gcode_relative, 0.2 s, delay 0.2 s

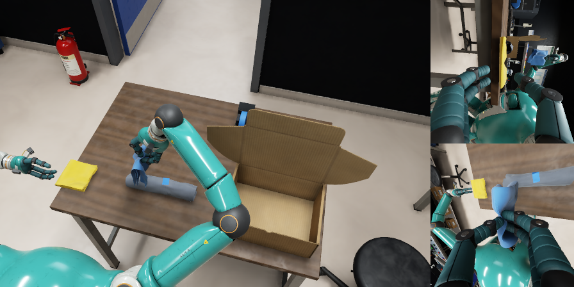R 451 -146 310, 3 46 -89, -7 -88 -46, 0, tips 0 -5 142, 12 8 145, -12 9 145. L 496 308 10, 3 -100 -6, 1 -6 100, 41, tips 0 30 146, 12 -29 147, -12 -29 147. Base. Camera -97 -480 1184, 59 11 -80, 20 -98 1

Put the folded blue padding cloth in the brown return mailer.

T2 G91 G1 X0.6 Y-4.1 Z-1.0 A0.0 B0.0 C-0.3 S41.1
